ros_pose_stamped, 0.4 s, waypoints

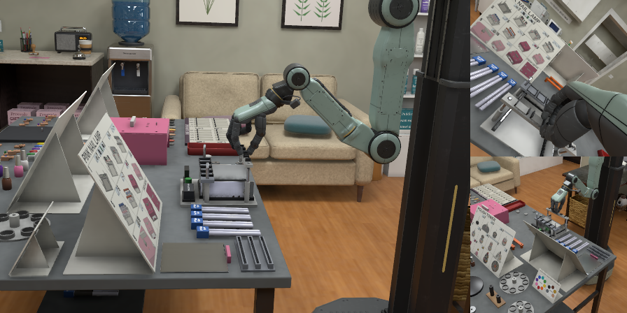R 489 6 144, 8 -7 -99, 100 -1 8, 9, tips 20 41 148, 31 70 149, 8 70 148, -13 52 68. Base. Camera 677 1608 577, -10 -96 -27, -100 9 4
pose: {position: {x: 0.4891, y: 0.0062, z: 0.1439}, orientation: {x: 0.709, y: 0.703, z: 0.004, w: 0.055}}
gripper: {position: 0.0095}
thumb: {thumb_x: 0.0201, thumb_y: 0.0413, thumb_z: 0.1478}
index: {index_x: 0.0308, index_y: 0.0700, index_z: 0.1492}
middle: {middle_x: 0.0076, middle_y: 0.0698, middle_z: 0.1482}
ring: {ring_x: -0.0135, ring_y: 0.0522, ring_z: 0.0677}
base: {forward: 0.0000, left: 0.0000, turn_left: 0.000}

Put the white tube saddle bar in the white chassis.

pose: {position: {x: 0.4886, y: 0.0069, z: 0.1413}, orientation: {x: 0.709, y: 0.703, z: 0.004, w: 0.055}}
gripper: {position: 0.0000}
thumb: {thumb_x: 0.0206, thumb_y: 0.0487, thumb_z: 0.1457}
index: {index_x: 0.0296, index_y: 0.0637, index_z: 0.1470}
middle: {middle_x: 0.0076, middle_y: 0.0685, middle_z: 0.1477}
ring: {ring_x: -0.0135, ring_y: 0.0523, ring_z: 0.0677}
